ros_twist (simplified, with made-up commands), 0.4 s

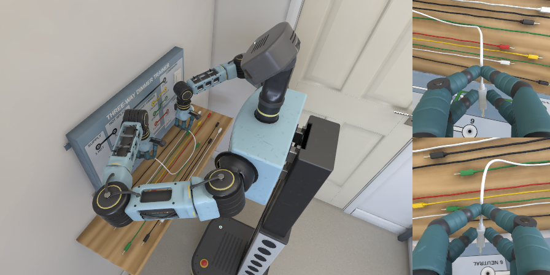R 436 -208 147, -1 -3 -100, 12 99 -3, 0, tips 19 -5 130, 19 6 131, -19 10 131, -19 -12 131. L 451 60 219, 0 -13 -99, -11 99 -13, 0, tips 19 5 131, 19 -7 132, -19 -10 132, -19 14 132. Base. Camera 2 545 1016, 26 -62 -74, -90 -43 5

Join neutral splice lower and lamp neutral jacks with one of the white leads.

right_twist: {linear: {x: 0.022, y: 0.001, z: 0.014}, angular: {x: -0.01, y: -0.02, z: 0.16}}
right_gripper: {position: 0.000}
right_thumb: {thumb_x: 0.000, thumb_y: 0.000, thumb_z: 0.000}
right_index: {index_x: 0.000, index_y: 0.000, index_z: 0.000}
right_middle: {middle_x: 0.000, middle_y: 0.000, middle_z: 0.000}
right_ring: {ring_x: 0.000, ring_y: 0.000, ring_z: 0.000}
left_twist: {linear: {x: 0.005, y: -0.014, z: 0.014}, angular: {x: -0.01, y: 0.00, z: -0.16}}
left_gripper: {position: 0.000}
left_thumb: {thumb_x: 0.000, thumb_y: 0.003, thumb_z: 0.000}
left_index: {index_x: 0.000, index_y: 0.000, index_z: 0.000}
left_middle: {middle_x: 0.000, middle_y: 0.000, middle_z: 0.000}
left_ring: {ring_x: 0.000, ring_y: 0.000, ring_z: 0.000}
cmd_vel: {linear: {x: 0.000, y: 0.000}, angular: {z: 0.000}}
